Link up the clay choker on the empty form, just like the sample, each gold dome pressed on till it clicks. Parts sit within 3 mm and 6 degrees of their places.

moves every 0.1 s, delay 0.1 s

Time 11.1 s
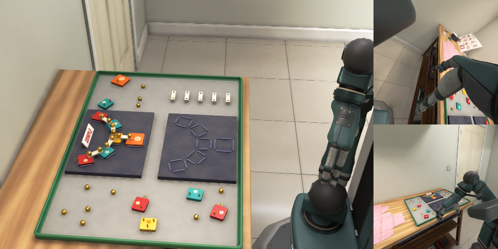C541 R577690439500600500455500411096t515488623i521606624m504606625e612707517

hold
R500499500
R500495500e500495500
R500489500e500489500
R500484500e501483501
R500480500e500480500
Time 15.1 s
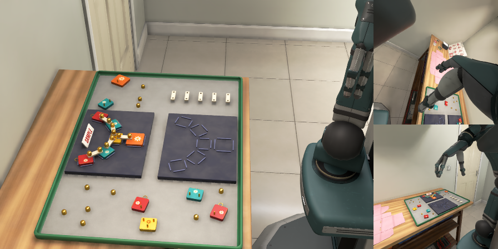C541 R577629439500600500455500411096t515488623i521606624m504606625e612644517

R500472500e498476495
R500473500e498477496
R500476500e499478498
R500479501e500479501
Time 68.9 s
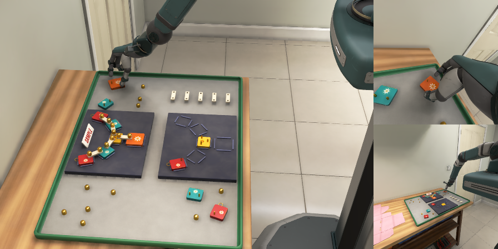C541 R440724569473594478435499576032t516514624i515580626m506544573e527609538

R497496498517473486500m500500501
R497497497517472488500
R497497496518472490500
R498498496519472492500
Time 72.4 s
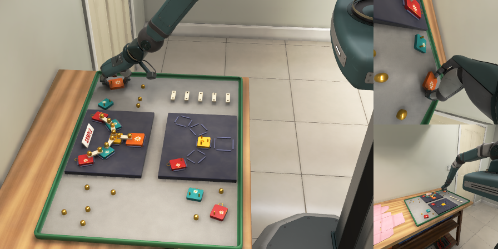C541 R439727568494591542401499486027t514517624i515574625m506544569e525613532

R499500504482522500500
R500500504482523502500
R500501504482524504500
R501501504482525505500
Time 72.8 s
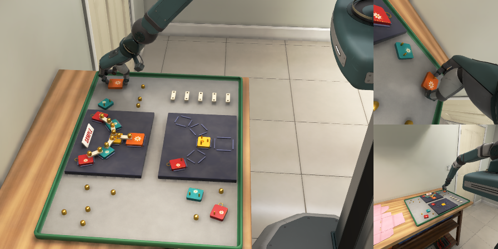C541 R439727569502599517401499517027t514517624i515574625m506544569e526615534

R501501504483525506500
R502501504484526508500t503506500m500500499
R503501504484525510500
R503501503485524511500
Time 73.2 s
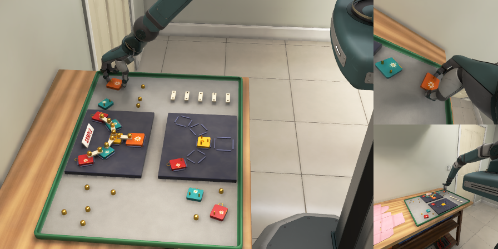C541 R439727569495600493414500550027t514517624i515574625m506544569e527615536

R503502502487521511500
R502502501492513508500
hold
R500502500500501501500
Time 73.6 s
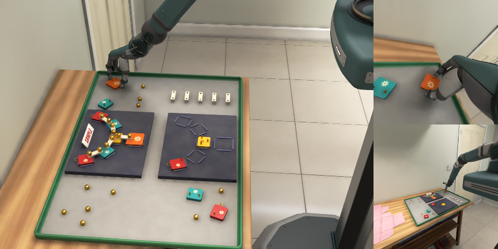C541 R439727569478595479431500573027t514518625i515575625m506544568e527613537

hold
R500500500t503506499i500493499
R501491499t503508499i500491499m500500498
R504480496501499500500t502509499i501490499m500500497
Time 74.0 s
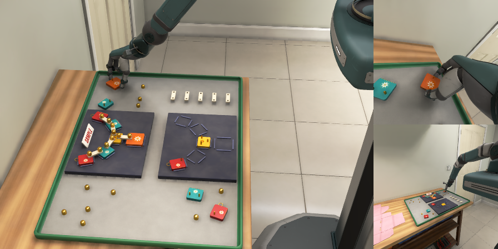C541 R439726569477595479432500573027t516518625i515574625m506544568e527612537

R515473486502497500500t500509499
R528474474502495500500m500500497
R537482465503494499500m500501498
R542490460503493499500
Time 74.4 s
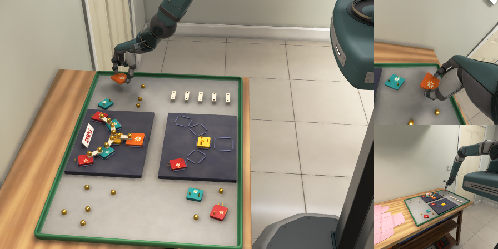C541 R447717562478595480429498570026t516518625i515574626m506544564e527598536

R544496458502493499500
R544499457502493499500
R544500457502492499500
R544501457503492499500
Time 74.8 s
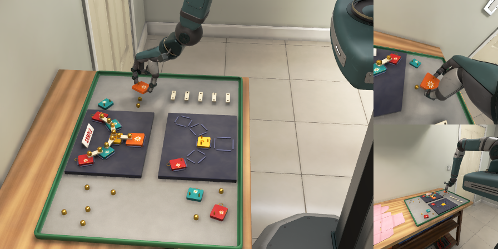C541 R465716546480596482422496563027t516518625i515574626m506545564e527585531

R544500457503491499500
R544501457502491499500
R543500457502491500500
R544501457502490500500
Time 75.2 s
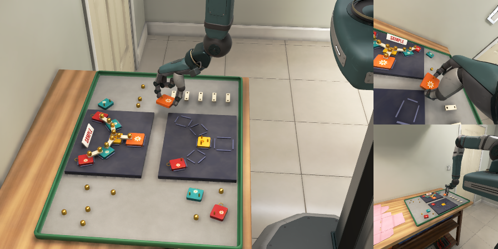C541 R483716530483597483415494553027t516518625i515574626m506545564e527579525

R544500458503489500500t499509499m500501499
R544500458502489500500
R544500457502488500500
R543501457502487499500
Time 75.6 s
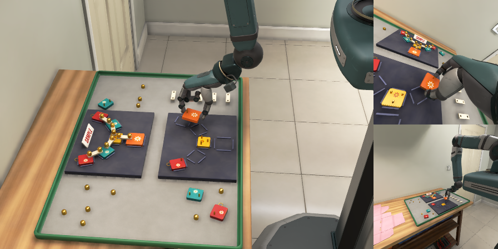C541 R502715513485598485408492539027t515517625i515574626m506546563e525579517

R542504459502486500500
R538507463502487500500
R527514474501490500500
R515518484501494500500t500508499i501492499
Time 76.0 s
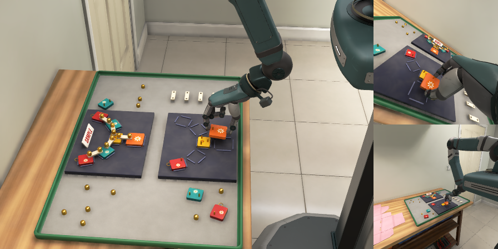C541 R518717498488598486403491521027t515517625i515574626m506546563e522585505

R506514493t500505499i500495499m500499501
Rm500499503
Rm500499504
hold
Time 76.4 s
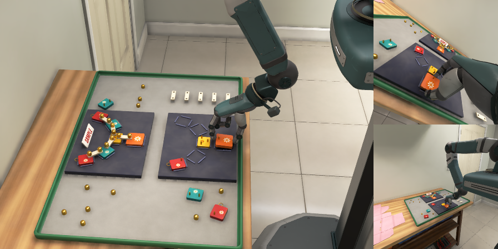C541 R521722495488598486402490518028t515517624i515574625m506545565e520592501

R499500500500500500500
Rt500508499i501494499
R500500500i501493499m500500499
Rt500509499i501492499
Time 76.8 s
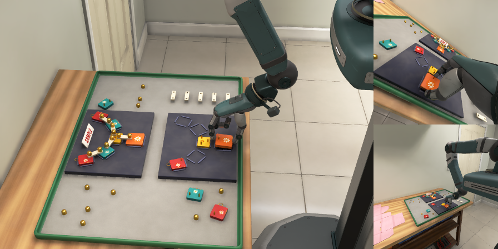C541 R520722495488598486402490518027t515517624i515574625m506544567e520592501

Rt500510499i501491499m500500498
Rm500500498
Rm500501498
Rt501508499i501492499
Rt501505499i501495499m500500501
R499501500502497499500m500499502
R498502501504495499500m500499503
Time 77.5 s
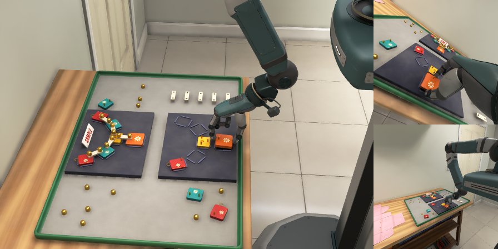C541 R521722495488598486402490518027t515518624i515574626m506545564e520592501

R498503501504496499500i500494499
R499503501t500506500i500493499
R500503500t500507499
R501502499t500508499i501492499m500500499
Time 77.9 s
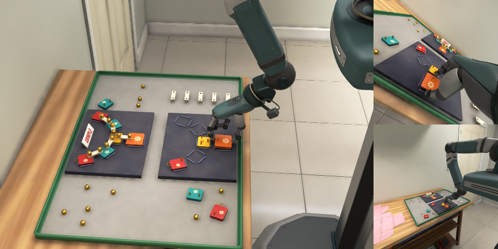C541 R520723496490599489401491513027t515517624i515574625m506544567e520592501

R503501498499500500500t500509499i501491499m500500498
R503501497m500500497
R503501498
R501501499m500501498
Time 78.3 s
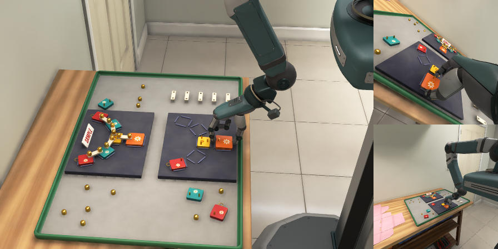C541 R521723495490599489401491513027t515518624i515575625m506544565e520593500

hold
Rt500506499
Ri501492499m500500501
Rt500505500i501493499m500499502
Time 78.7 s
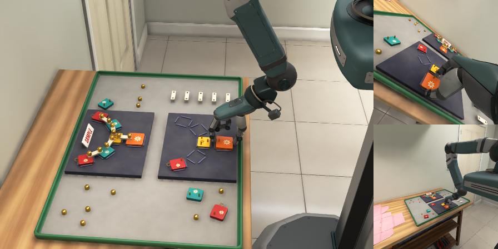C541 R521724495490599489401491513027t515518624i514575626m506545564e520593500

Rt500504500i501494499
Rt500502500i500498500m500500499
Rt500499500i500501500
Rt500497500i500503500
Rt500497500i500503500
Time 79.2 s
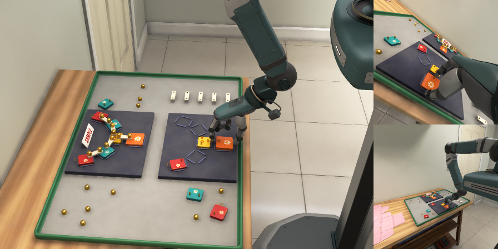C541 R521724495490599489401491513029t515517624i514576626m506545563e520593500

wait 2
Rt500497500i500501500
hold
R500496500
R501491500
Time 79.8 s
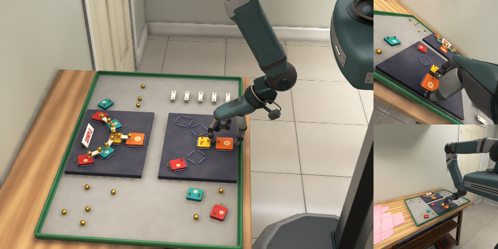C541 R521724495490599489401491513033t515514624i514579626m506545563e520593500

R503487500500500495500t500501500m500499503
R504487499500500491500m500500506
R503491499500500492500i501500500m500500506
Rm500500506
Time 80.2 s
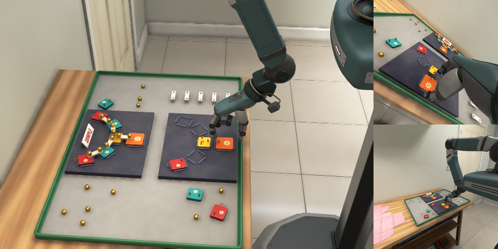C541 R522719494497599488401499513033t515514624i514579626m506544567e522586500

Rm500499505
Rm500499504
R499499499i500499500m500500503
R494496490498499501500t501510499i501489499m500500501
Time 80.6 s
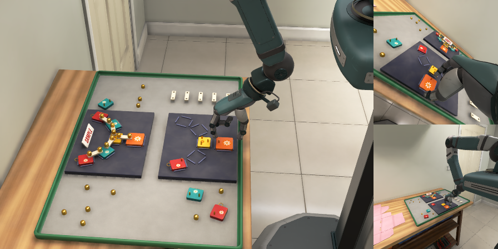C541 R522718494499599488401500513032t515515624i515579626m506543573e522583500

R488493478496498501500t500503500i500497500m500500501
R481494465494497501500t501516497i501485497m500500499
R477497457493497501500t500498500i499504500m500500501
R475500453492497501500
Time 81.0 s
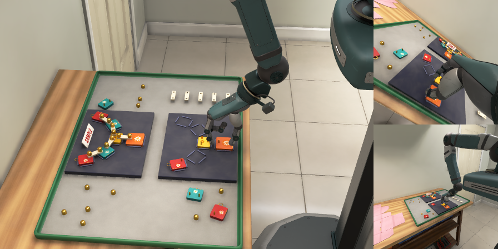C541 R517716484498598483400500510017t515524623i516568624m506543574e524580493

R474501452491498501500i499508501m500500501
R474502452491499501500
R476505455492499501500
R482511464493500500500
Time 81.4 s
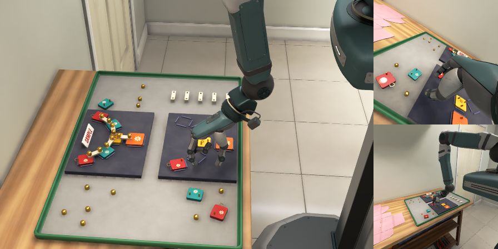C541 R506717465498596471400500507026t515518624i515576625m506543575e526580480

R487515475494501500500
R494511488
R498505496
hold
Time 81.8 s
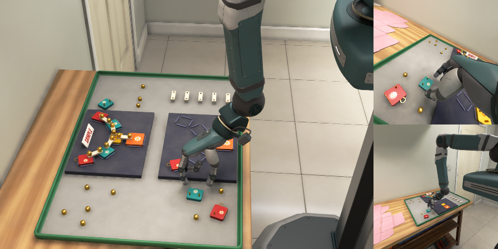C541 R502722456497594465400500508027t515518624i515576625m506543575e527585473

hold
hold
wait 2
R497505494500499500500
R493511489
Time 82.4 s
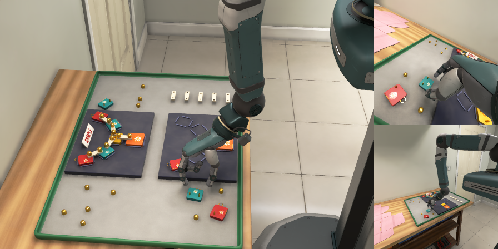C541 R502722455497594465400500508027t515518624i515576625m506543575e527586473

R494515491500499500500
R498514496
R500508500
R500503501500500500500
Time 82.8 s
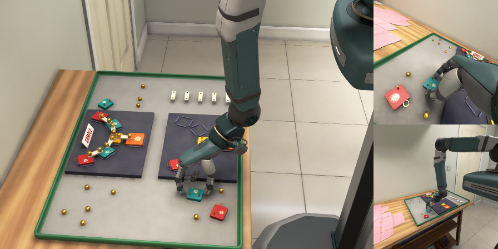C541 R500727452498594465400500506027t515518624i515576625m506543575e526591471

R500501500
hold
R500501500t500505500i500496500
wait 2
Rt499504500i500495500
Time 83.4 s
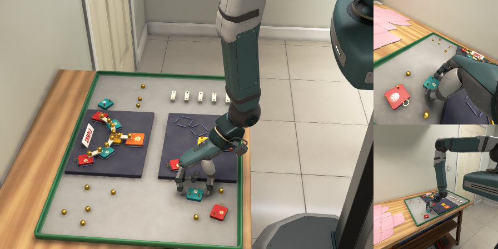C541 R500727452498594465400500506025t516520624i515575625m506543575e526591471

Rt499504500
Ri500495500
Rt499499500i500497500
Rt500503499i501495499m500500499
R501502500499501500500m500500497
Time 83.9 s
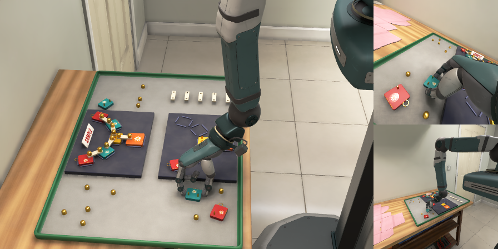C541 R500727452498594465400500506022t516522624i515574626m506543575e526591471

R502502501492508501500t500505499
R502503502484516502500t500504500m500500497
R502503503479519504500m500500497
R502504503479517505500
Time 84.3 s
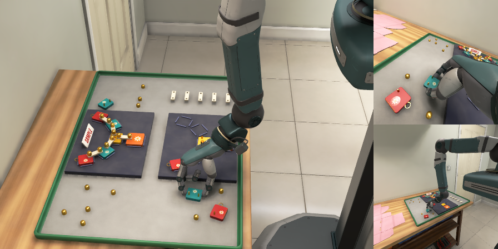C541 R500727453492589455401500517021t514522624i516572625m506543572e526594471

R502504503479515507500
R502504503480513508500
R501503503487508505500
R500502502
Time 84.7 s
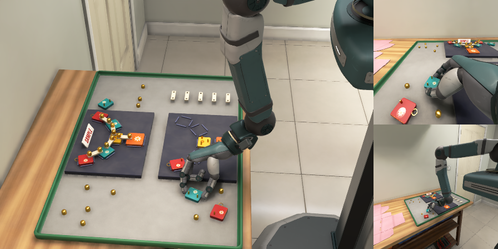C541 R500728453474572435407500538021t516523624i516572625m506543569e525606472

R500501501499501501500
R500501501t499504499i500496499m500500499
hold
R499499501t498505499i500494499
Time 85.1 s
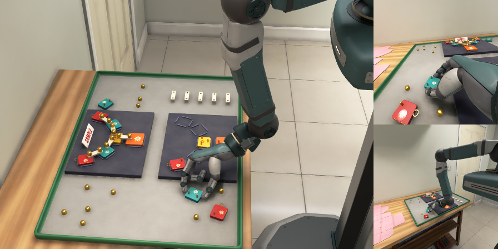C541 R500728453471568433408500540021t516523624i516572625m506543569e525608472

R500490502t498507499i500492499m500501498
R500481505500501501500t499508499m500500497
R502475519500504502500t500505499i501495499m500500497
R504475535500508502500t501504500i501497500m500500499
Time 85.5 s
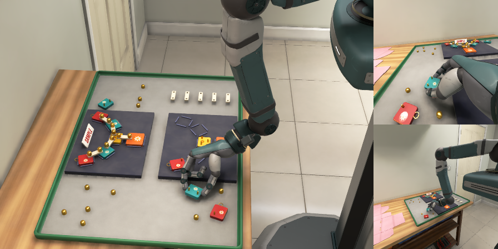C541 R500724454470568433409500541020t514523624i515571625m506544567e524605472

R506482548499512502500m500500501
R506490554499514503500i500496499
R506496557500515503500t500505499i500494499
R506499558501515503500t500506499i500493499m500500499
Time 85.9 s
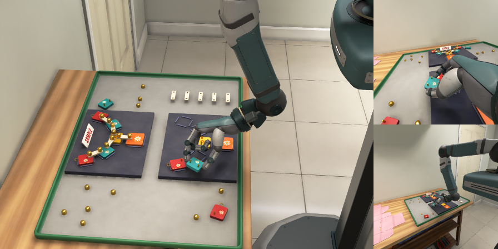C541 R502716471459566438416498554021t514523625i516572625m506544567e521601484

R507500558501516503500t501507498i501493499
R506501557500516503500t501508498m500501498
R506504555500516502500i501493499m500501498
R505507550501515502500m500501498
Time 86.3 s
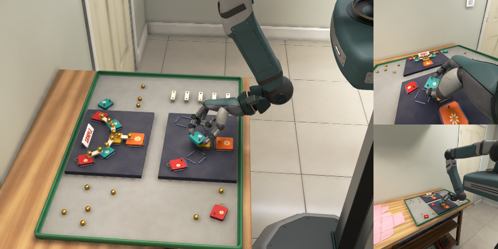C541 R504716494444565449429494570020t514523624i515571625m506544566e519605503

R504513536501510502500
R502517520501506501500t501506499i501493499m500500499
R501513508t500503499i500496499m500500501
Rm500499502
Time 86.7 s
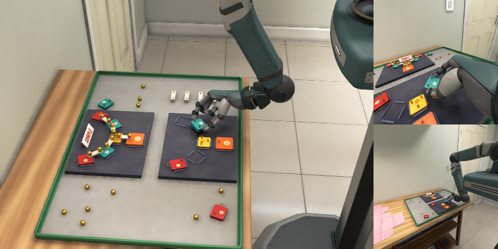C541 R505721510435564458441492580020t514523624i516572626m506545564e521612516

Rm500499503
Rt501504500i500497500m500499503
hold
R500500500
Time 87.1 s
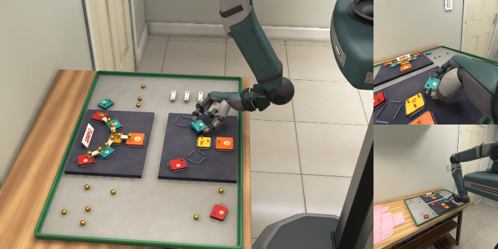C541 R505722510435564459441492581021t514522624i515572625m506544566e521613517

hold
hold
hold
R501501499495503507500
R502502499491505513500
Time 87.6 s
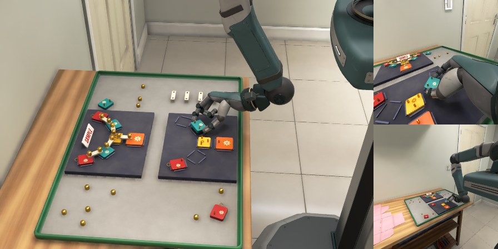C541 R505722510435564459441492581021t514522624i515572626m506544567e521613517

R503503500493504511500
hold
hold
hold
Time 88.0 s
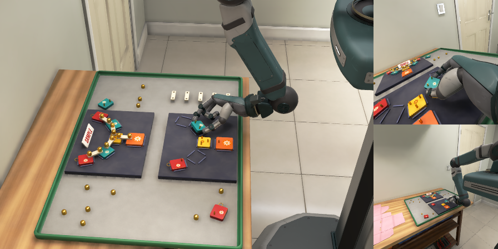C541 R505722510426551457446492584021t514522624i515572626m506544567e522621517

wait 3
R498500499502499496500
R497501499504498493500
R497502499503498495500
R499503500
